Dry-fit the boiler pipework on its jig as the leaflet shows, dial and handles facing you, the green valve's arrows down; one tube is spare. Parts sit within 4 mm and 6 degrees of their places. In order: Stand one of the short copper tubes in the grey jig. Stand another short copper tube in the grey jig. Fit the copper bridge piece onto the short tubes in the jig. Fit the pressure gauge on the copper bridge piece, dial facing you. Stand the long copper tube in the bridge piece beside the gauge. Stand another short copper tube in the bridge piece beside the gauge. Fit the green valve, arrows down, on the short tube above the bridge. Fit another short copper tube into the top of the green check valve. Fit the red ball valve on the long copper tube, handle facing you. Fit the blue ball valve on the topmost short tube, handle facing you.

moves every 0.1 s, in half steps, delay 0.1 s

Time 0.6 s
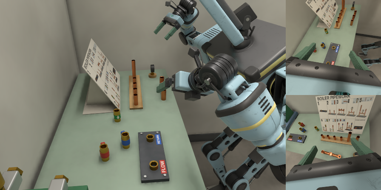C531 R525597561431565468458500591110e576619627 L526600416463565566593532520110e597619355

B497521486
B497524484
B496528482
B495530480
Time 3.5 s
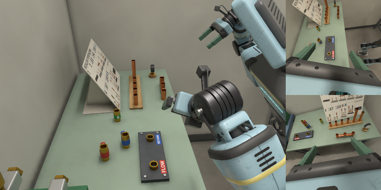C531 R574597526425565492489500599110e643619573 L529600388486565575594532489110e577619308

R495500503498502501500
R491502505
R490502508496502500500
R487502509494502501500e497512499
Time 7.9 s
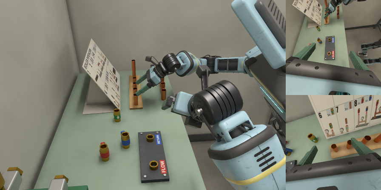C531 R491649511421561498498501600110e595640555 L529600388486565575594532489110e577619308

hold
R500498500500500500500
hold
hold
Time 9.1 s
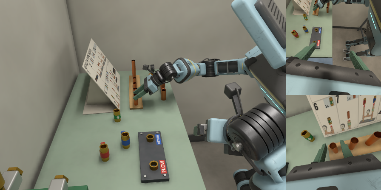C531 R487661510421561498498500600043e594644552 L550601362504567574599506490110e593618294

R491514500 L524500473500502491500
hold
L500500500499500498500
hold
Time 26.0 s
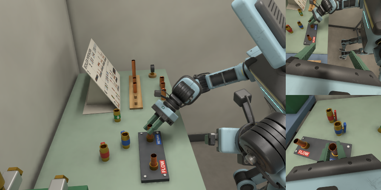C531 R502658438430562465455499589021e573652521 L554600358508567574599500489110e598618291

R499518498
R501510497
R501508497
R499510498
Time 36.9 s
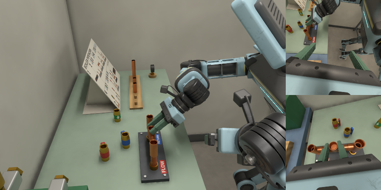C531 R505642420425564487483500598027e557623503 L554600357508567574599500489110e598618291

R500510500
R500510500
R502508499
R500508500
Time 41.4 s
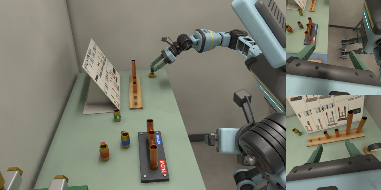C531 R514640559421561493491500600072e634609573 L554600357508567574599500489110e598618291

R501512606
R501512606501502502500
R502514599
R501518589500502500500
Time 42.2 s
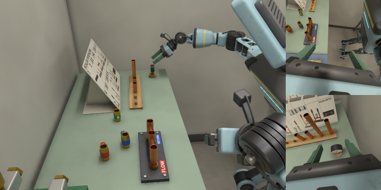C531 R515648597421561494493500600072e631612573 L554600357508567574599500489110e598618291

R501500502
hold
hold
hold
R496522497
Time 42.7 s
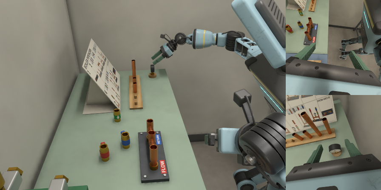C531 R515649598421561494493500600072e631612573 L554600357508567574599500489110e598618291

R494546497499502503500
R487558498
R481554499
R480546497
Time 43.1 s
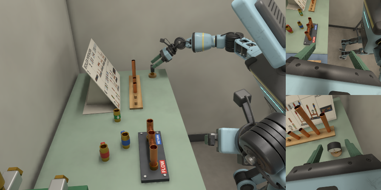C531 R514656598420560495494500600072e630614573 L554600357508567574599500489110e598618291

R486532499
R494516501
hold
hold
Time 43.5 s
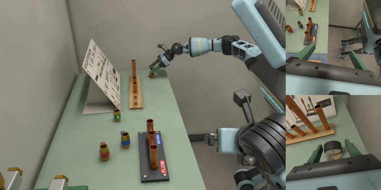C531 R511664597420560495494500600072e626617572 L554601357508567574599500489110e598618291

R500498500500500500460
R500498500500500500460
R500500500500500500460
R500500500500500500460
R500500500500500500490
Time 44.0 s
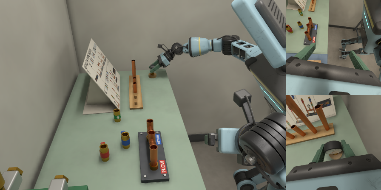C531 R511664597420560495494500600049e626617572 L554600357508567574599500489110e598618291

R500500500500500500490
R500500500500500500490
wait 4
R501474497
R500450488
R503446455
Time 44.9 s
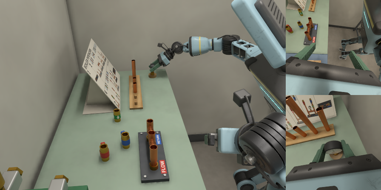C531 R511660597420560495494500600049e626616572 L554601358508567574599500489110e598618291

R506456419
R508466402
R508470395500500500500
R508474393
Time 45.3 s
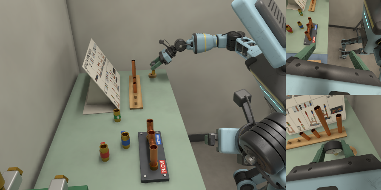C531 R512651579420560495494500600049e632612573 L554600357508567574599500489110e598618291

R508474395499500498500
R508474393
R508474393
R508476393
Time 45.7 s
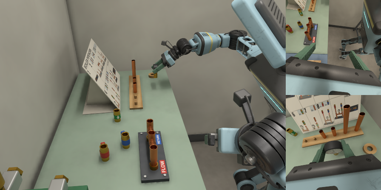C531 R514645556421560495494500600049e634610573 L554600357508567574599500489110e598618291

R508476393
R507476396
R508478393e450518493
R508478393e444518490
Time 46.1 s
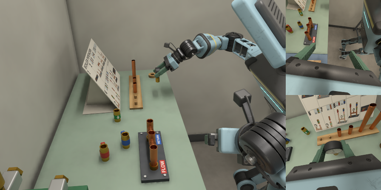C531 R515640533420560495494500600049e628613572 L554600357508567574599500489110e598618291

R506478394e431522483
R508482393e424524478
R508482393
R507482391
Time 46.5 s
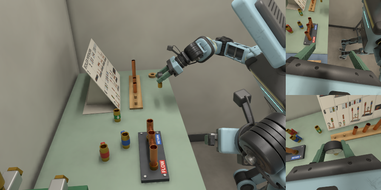C531 R517636509420560495494500600049e614617569 L554601358508567574599500489110e598618291

R507482391
R508484390e401514440
R509488392e402506430
R508488393e407504421
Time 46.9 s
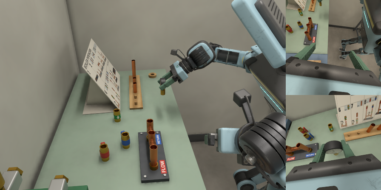C531 R519632485421560495494500600049e593622558 L554601357508567574599500489110e598618291

R507488391e411502412
R507490391e418498406
R507492391e426490399
R508492390e436464405
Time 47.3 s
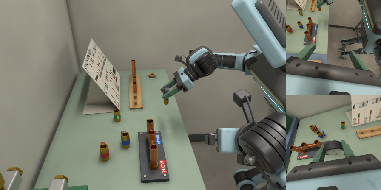C531 R520630461421561495494500600049e573622539 L554600357508567574599500489110e598618291

R509492392500498500500e447438408
R508494398e460422415
R506498408e471428422
R505508431e482456439
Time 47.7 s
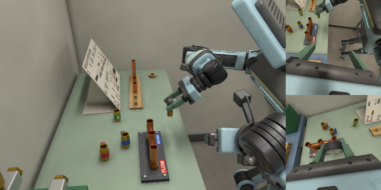C531 R522628438420560495494500600049e561611519 L554600357508567574599500489110e598618291

R504518457e490490460
R503514480e495506478
R501504493
hold
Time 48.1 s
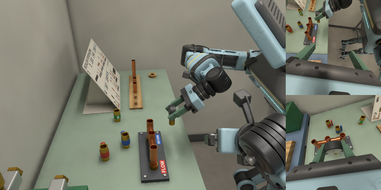C531 R523631429421560495493500600049e558606509 L554601357508567574599500489110e598618291

R500500500
hold
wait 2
R483500494
R464500484
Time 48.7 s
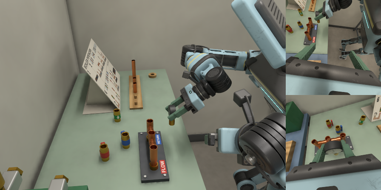C531 R522631429421560495493500600049e558606509 L554600357508567574599500489110e598618291

R448502476
R442502473500502500500
R443502474
R449502478
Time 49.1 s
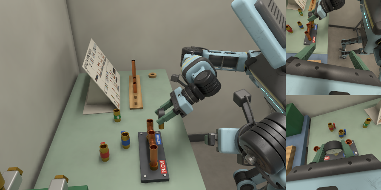C531 R511632424421561496494500600049e557607504 L554601357508567574599500489110e598618291

R461504483
R474508489
R488506495
R496500497
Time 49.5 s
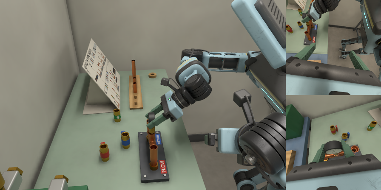C531 R503633421421561496494500600049e556608500 L554601357508567574599500489110e598618291

R500498500
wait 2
R500502500500498500500
R500508500
R500510500
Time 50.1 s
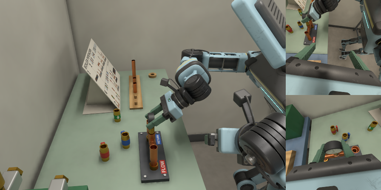C531 R503633421421561495494500600049e556608500 L554600357508567574599500489110e598618291

R500510500
R500510500
R500510500
R502510499
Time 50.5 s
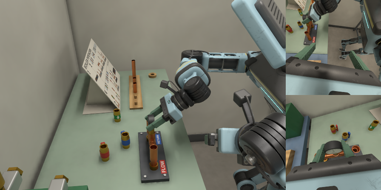C531 R503635421421561495493500600049e556610500 L554601357508567574599500489110e598618291

R502510499
R500508500
R500508500e500498500
R500510500e500498500
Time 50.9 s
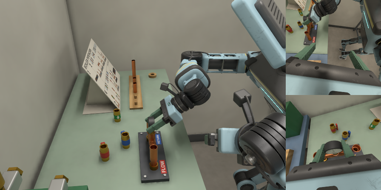C531 R503638421421561495493500600049e556611500 L554601357508567574599500489110e598618291

R500510500
hold
R500506500
hold
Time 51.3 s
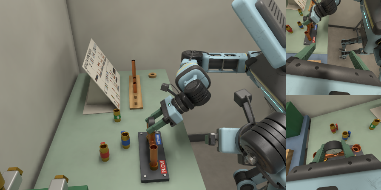C531 R503638421420560495493500600049e556610500 L554600357508567574599500489110e598618291

hold
hold
R500500500500500500500
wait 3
R500500500500500500523
hold
hold
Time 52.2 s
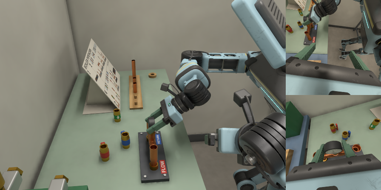C531 R503638421420560495493500600060e556610500 L554600357508567574599500489110e598618291

hold
R504494500
R517476502
R530454504499500498500
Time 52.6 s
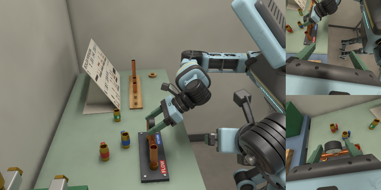C531 R504637421420560495493500600072e556610500 L554601357508567574599500489110e598618291

R542434509
R543426524
R530434554500504500500
R511452583500508500500
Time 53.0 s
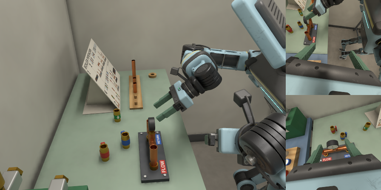C531 R512622425421560495493500600072e557603503 L554600357508567574599500489110e598618291

R495474599501510502500e523484579
R484490604502510499500
R481496606502510499500
R481498606500510500500
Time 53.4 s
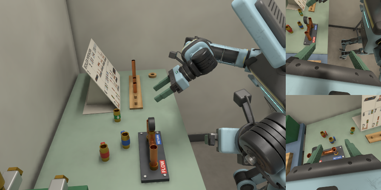C531 R511617447420560501501500600072e562600519 L554600357508567574599500489110e598618291

R480500605500508500500
R481498606500508500500
R481498606500510500500e548506572
R481500606500510500500e551506568
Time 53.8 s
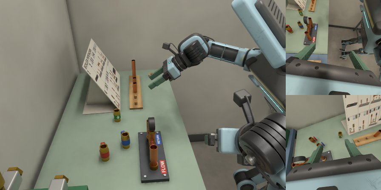C531 R507617470420560506507500600072e571603537 L554601357508567574599500489110e598618291

R481502606501510502500e552508561 Le500500500
R480502605501510502472e554508557
R481502606500510500500
R483510605500508500500
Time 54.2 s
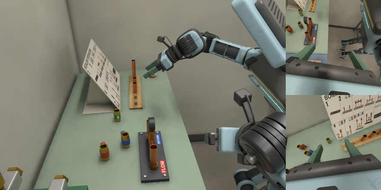C531 R502617494421560512514500599064e582604550 L554600357508567574599500489110e598617291

R480506605500508500500
R479506607500510500500
R481508606500510500500
R482512604501510502500
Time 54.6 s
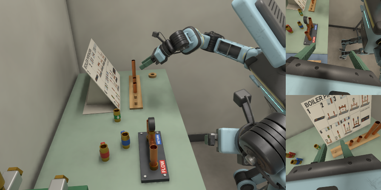C531 R498619517422560517521500598044e593607559 L554601357508567574599500489110e599617291

R482512604501510502500e538504523
R481514606500508500500e533500518
R483514605500508500500e526504513
R483514605501510502500e522506511
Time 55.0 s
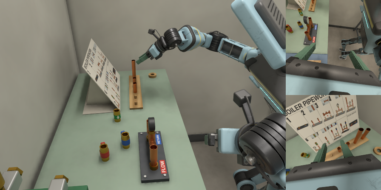C531 R494622540423560522528500596044e601609564 L554600357508567574599500489110e598618291

R482518604501510502500e516504507
R481518602500510500500
R482520596500510500500
R487522580500508500500
